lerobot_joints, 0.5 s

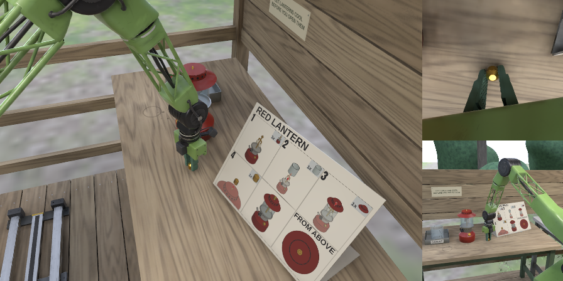R joints 3 51 106 0 23 0, 849 -47 1, 0 0 -100, -6 -100 0, 22. Torso joints 632. Camera 368 -642 800, 52 54 -66, 72 -69 0
{"j1.pos": 3.4, "j2.pos": 51.3, "j3.pos": 105.6, "j4.pos": 0.2, "j5.pos": 23.0, "j6.pos": 0.0, "grip.pos": 21, "t1.pos": 632.0}

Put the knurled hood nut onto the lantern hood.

{"j1.pos": 3.4, "j2.pos": 49.6, "j3.pos": 105.6, "j4.pos": 0.2, "j5.pos": 24.7, "j6.pos": -5.0, "grip.pos": 0, "t1.pos": 632.1}
